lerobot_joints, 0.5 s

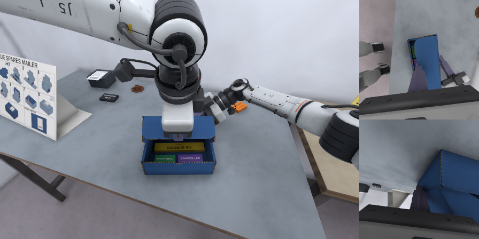R joints 78 20 -91 47 -38 69 -89, 579 -6 870, -13 81 -57, -99 -16 0, 0. L joints 131 11 -111 106 -69 70 -4, 415 3 1000, 26 0 -97, 97 0 26, 0. Torso joints 315. Base. Head 0 42. Camera 154 0 1291, 74 0 -67, 0 -100 0
{"right_j1.pos": 78.2, "right_j2.pos": 20.4, "right_j3.pos": -91.1, "right_j4.pos": 46.8, "right_j5.pos": -37.9, "right_j6.pos": 68.9, "right_j7.pos": -89.3, "right_grip.pos": 0, "left_j1.pos": 130.6, "left_j2.pos": 11.4, "left_j3.pos": -110.7, "left_j4.pos": 106.3, "left_j5.pos": -68.8, "left_j6.pos": 69.7, "left_j7.pos": -3.7, "left_grip.pos": 0, "t1.pos": 315.5, "forward.pos": 0.0, "left.pos": 0.0, "turn_left.pos": 0.0, "pan.pos": -0.1, "tilt.pos": 42.0}

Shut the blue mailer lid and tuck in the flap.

{"right_j1.pos": 78.2, "right_j2.pos": 20.2, "right_j3.pos": -91.1, "right_j4.pos": 46.6, "right_j5.pos": -37.9, "right_j6.pos": 69.0, "right_j7.pos": -89.4, "right_grip.pos": 0, "left_j1.pos": 127.3, "left_j2.pos": 9.4, "left_j3.pos": -115.1, "left_j4.pos": 107.9, "left_j5.pos": -73.7, "left_j6.pos": 64.4, "left_j7.pos": -0.3, "left_grip.pos": 0, "t1.pos": 315.4, "forward.pos": 0.1, "left.pos": 0.0, "turn_left.pos": 0.0, "pan.pos": -0.2, "tilt.pos": 42.0}
